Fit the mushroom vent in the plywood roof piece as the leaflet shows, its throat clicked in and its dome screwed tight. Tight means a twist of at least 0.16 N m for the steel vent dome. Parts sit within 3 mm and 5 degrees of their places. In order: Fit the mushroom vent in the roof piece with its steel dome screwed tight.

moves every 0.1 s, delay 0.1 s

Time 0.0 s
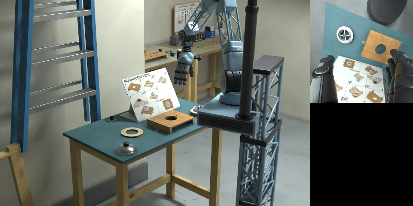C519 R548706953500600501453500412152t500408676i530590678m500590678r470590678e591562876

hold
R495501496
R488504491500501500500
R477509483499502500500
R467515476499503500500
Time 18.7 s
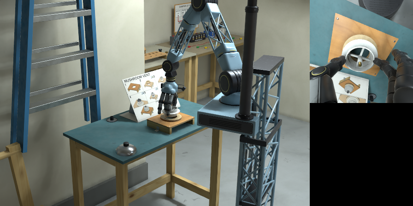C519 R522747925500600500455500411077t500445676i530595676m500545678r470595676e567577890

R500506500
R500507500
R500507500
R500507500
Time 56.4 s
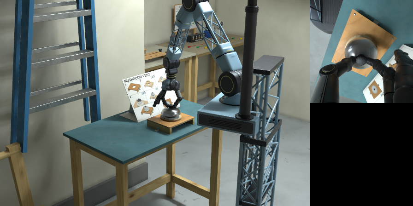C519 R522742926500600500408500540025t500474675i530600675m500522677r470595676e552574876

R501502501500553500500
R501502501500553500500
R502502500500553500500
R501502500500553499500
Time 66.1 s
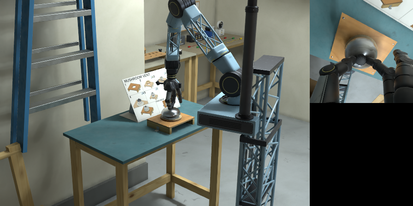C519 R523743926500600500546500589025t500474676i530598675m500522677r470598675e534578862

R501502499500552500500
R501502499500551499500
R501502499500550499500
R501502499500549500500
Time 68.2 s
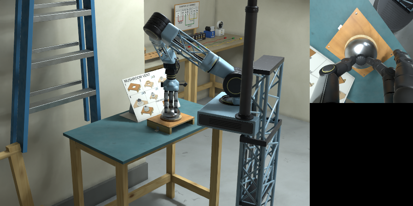C519 R522743925500600500497500400026t500473676i530598675m500522677r470597675e501602837

R500500500500486500500
R500500501500474500500t500499500m500501500
R501500501500464500500t500498500m500502500
R500499501500457500500t500494500i500505497m500507500r500505497
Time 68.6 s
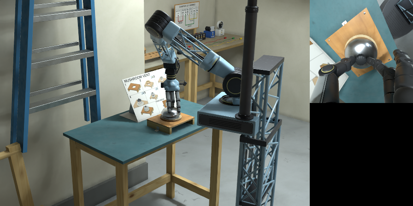C519 R522743925500600500524500403030t500471676i530598675m500524678r470599675e503600839

R500499500500455500500t500493500i500514491m500510500r500514491e514485510
R500499500500455500500t500495500i500515490m500507500r500515490
R500500499500455500500t500498500i500516489r500516489
R501500500500454500500i500513490r500513490
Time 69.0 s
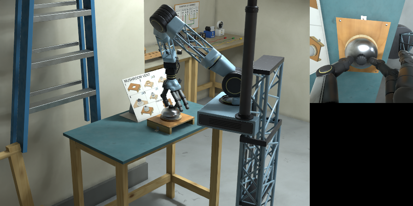C519 R522743925500600500579500439044t500465676i530611667m500533678r470612667e509593843

R501500499500453500500i500510492r500510492
R500500499500453500500i500506495r500506495
R500499500499452500500i500504497
R501499500499452500500
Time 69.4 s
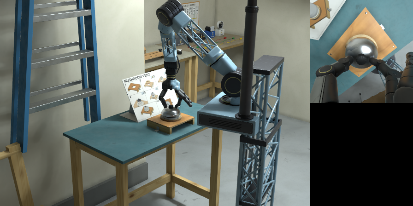C519 R523743925500600500600500505044t500465676i530623658m500533678r470624658e518586850

R501500500500451500500
R501500500500451500500e519490514
R501500500500450500500
R500500501499449500500
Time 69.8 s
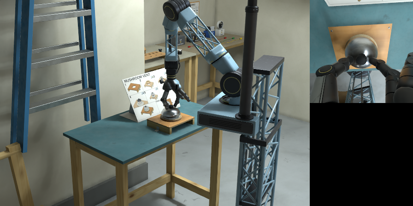C519 R523743925500600500570499571045t500465676i530625657m500533678r470624657e527581857

R501499501499448500500
R500499500499447500500
R500499500500446501500
R500500500499446501500
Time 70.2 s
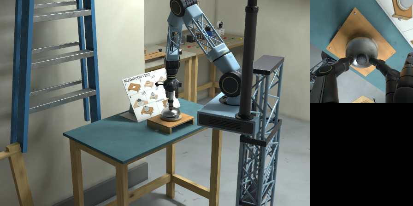C519 R523743925501600500498500600045t500465676i530625657m500533678r470624657e536577864

R501500501499447500500
R500500501500447500500
R499500500500447501500
R500500500499447501500e520498515
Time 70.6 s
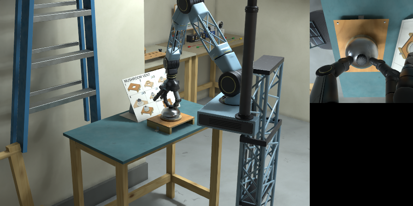C519 R523743925500600501426500567045t500465676i530625657m500533678r470624657e546575871

R501500501499446500500
R499500500500446500500
R499499500500447500500
R500499500499447500500
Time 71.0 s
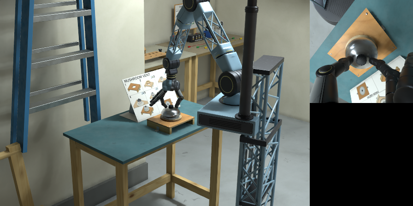C519 R523743925500600500400500493045t500465676i530625657m500533678r470624657e554574877

R500500500499447501500
R500501500500451501500
R499500499500459501500
R498500498500471500500
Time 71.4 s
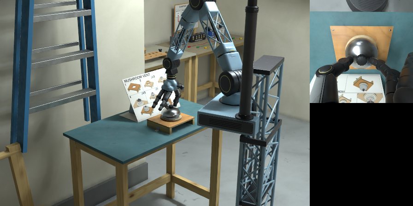C519 R523743926500600500433500426045t500465676i530625657m500533678r470624657e563574884

R499500499500487500500
hold
hold
Rt500503500m500497500
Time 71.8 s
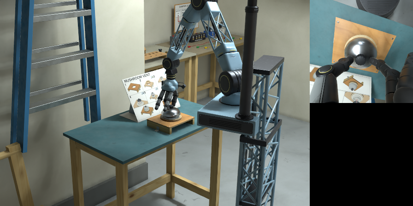C519 R522743925500600500448500415045t500465676i530625657m500533678r470624657e566575886

Rt500507500m500494500
Rt500510500m500491500
Rt500510500m500490500
Rt500503499i500499501m500496499r500499501
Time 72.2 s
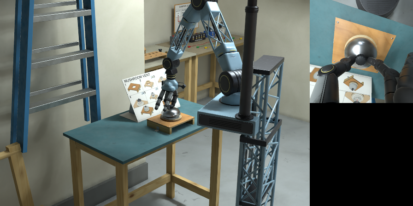C519 R522743925500600500447500415031t500471676i530625657m500526678r470624657e566575886

Rt500506497i500496503m500492497r500494505
Rt500511496i500492507m500485494r500493506
Rt500512496i500493506m500484494r500492506
R500500500500506500500t500514495i500492506m500483494r500492506
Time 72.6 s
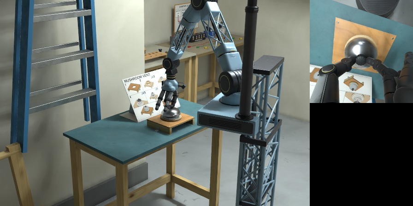C519 R522743925500600500447500415026t500473676i530620661m500522677r470619662e566575886

R500501500500518500500i500492506r500492506
R500502500500531500500t500514496i500492505r500492505
R500501500500543500500i500492505r500492505
R500501500500550499500i500492505r500492505
